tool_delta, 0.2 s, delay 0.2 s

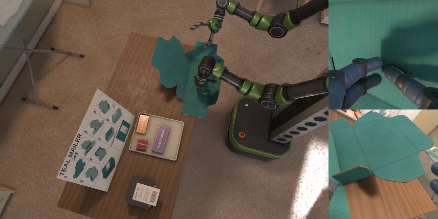R 194 1073 890, -77 20 -61, -56 -68 48, 118, tips 0 -68 146, 12 67 146, -12 67 147. L 195 1173 669, 6 86 51, -26 50 -82, 2, tips 0 10 146, 12 -10 147, -12 -9 147. Base. Camera 1197, -1 93 37, 100 1 0

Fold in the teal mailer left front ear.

R544455585512503592500i500500500m500500500 L504507507500501499524t500524505i500500500m500500500 B500500500
